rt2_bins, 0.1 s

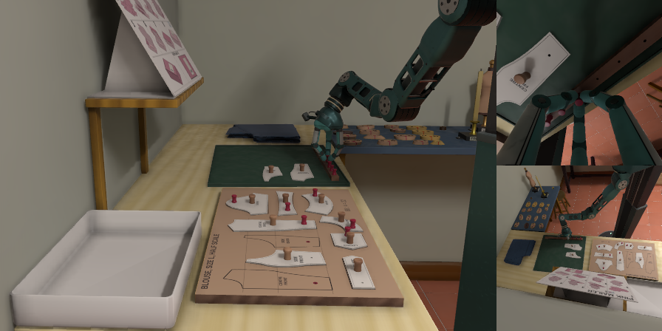R 573 -12 45, 0 0 -100, -18 -98 0, 6, tips 0 -11 152, 9 5 152, -10 6 152. Base. Camera -716 971 455, 85 -46 -27, -47 -88 0

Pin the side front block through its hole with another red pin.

0 123 135 139 129 127 130 255 128 128 128 128 128 128 128 128 128 128 128 128
